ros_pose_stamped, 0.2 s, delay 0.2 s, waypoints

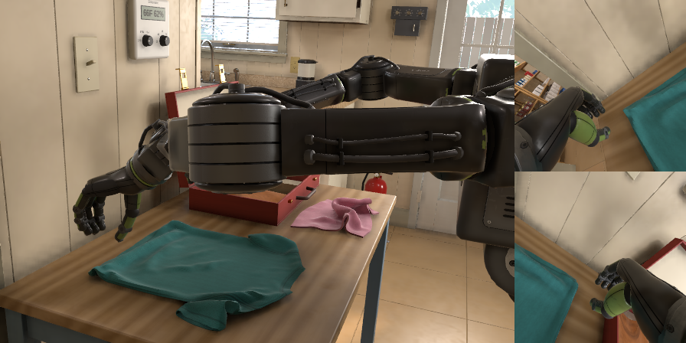R 646 -150 126, 21 0 -98, 98 0 21, 28, tips 15 26 124, 21 68 126, 4 69 125, -12 69 121, -28 70 109. L 646 172 124, 20 1 -98, -98 -1 -20, 27, tips 15 -26 124, 21 -68 125, 4 -68 125, -13 -69 121, -27 -70 109. Base. Camera 123 806 461, 36 -89 -27, -92 -38 4
right_pose: {position: {x: 0.6461, y: -0.1505, z: 0.1257}, orientation: {x: 0.702, y: 0.704, z: 0.077, w: 0.075}}
right_gripper: {position: 0.0278}
right_thumb: {thumb_x: 0.0148, thumb_y: 0.0255, thumb_z: 0.1241}
right_index: {index_x: 0.0213, index_y: 0.0681, index_z: 0.1255}
right_middle: {middle_x: 0.0039, middle_y: 0.0685, middle_z: 0.1254}
right_ring: {ring_x: -0.0124, ring_y: 0.0686, ring_z: 0.1214}
right_little: {little_x: -0.0279, little_y: 0.0703, little_z: 0.1092}
left_pose: {position: {x: 0.6465, y: 0.1720, z: 0.1240}, orientation: {x: -0.706, y: 0.701, z: -0.068, w: 0.075}}
left_gripper: {position: 0.0272}
left_thumb: {thumb_x: 0.0145, thumb_y: -0.0257, thumb_z: 0.1242}
left_index: {index_x: 0.0208, index_y: -0.0678, index_z: 0.1252}
left_middle: {middle_x: 0.0042, middle_y: -0.0680, middle_z: 0.1251}
left_ring: {ring_x: -0.0127, ring_y: -0.0691, ring_z: 0.1215}
left_little: {little_x: -0.0273, little_y: -0.0704, little_z: 0.1093}
base: {forward: 0.0000, left: 0.0000, turn_left: 0.000}

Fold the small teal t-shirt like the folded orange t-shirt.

right_pose: {position: {x: 0.6414, y: -0.1514, z: 0.1260}, orientation: {x: 0.694, y: 0.713, z: 0.075, w: 0.070}}
right_gripper: {position: 0.0277}
right_thumb: {thumb_x: 0.0152, thumb_y: 0.0268, thumb_z: 0.1242}
right_middle: {middle_x: 0.0040, middle_y: 0.0680, middle_z: 0.1254}
right_ring: {ring_x: -0.0124, ring_y: 0.0677, ring_z: 0.1213}
right_little: {little_x: -0.0278, little_y: 0.0697, little_z: 0.1092}
left_pose: {position: {x: 0.6423, y: 0.1734, z: 0.1244}, orientation: {x: -0.697, y: 0.710, z: -0.068, w: 0.073}}
left_gripper: {position: 0.0275}
left_thumb: {thumb_x: 0.0147, thumb_y: -0.0259, thumb_z: 0.1243}
left_index: {index_x: 0.0207, index_y: -0.0670, index_z: 0.1252}
left_middle: {middle_x: 0.0042, middle_y: -0.0676, middle_z: 0.1250}
left_ring: {ring_x: -0.0126, ring_y: -0.0692, ring_z: 0.1214}
left_little: {little_x: -0.0273, little_y: -0.0705, little_z: 0.1094}
base: {forward: -0.0004, left: -0.0001, turn_left: 0.000}
